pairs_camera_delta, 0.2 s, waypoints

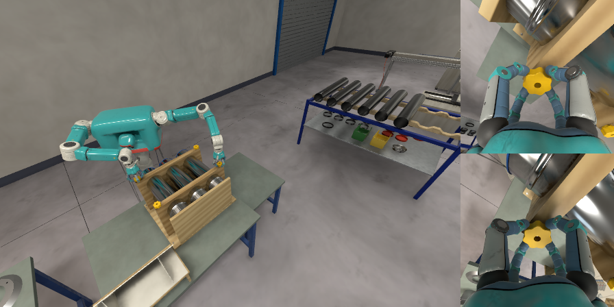R -647 175 1335, 4 76 64, 59 50 -63, 39, tips 0 -26 122, 26 0 122, 0 26 122, -26 0 122. L -77 77 1412, 4 77 64, -77 43 -47, 38, tips 0 26 123, 25 0 122, 0 -26 122, -26 0 123. Base. Camera 1464, -4 -77 -64

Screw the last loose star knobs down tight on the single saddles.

R: position x=+1 y=-1 z=-2 rotation rx=+0.8 ry=+21.1 rz=+17.6 grip=-15 thumb thumb_x=+0 thumb_y=+23 thumb_z=-12 index index_x=-33 index_y=+0 index_z=-19 middle middle_x=+0 middle_y=-34 middle_z=-21 ring ring_x=+34 ring_y=+0 ring_z=-21 | L: position x=-1 y=-1 z=-2 rotation rx=+0.8 ry=+21.1 rz=+17.6 grip=-15 thumb thumb_x=+0 thumb_y=-27 thumb_z=-15 index index_x=-34 index_y=+0 index_z=-21 middle middle_x=+0 middle_y=+34 middle_z=-21 ring ring_x=+37 ring_y=+0 ring_z=-22 | base forward=+0 left=+0 turn_left=+0.0
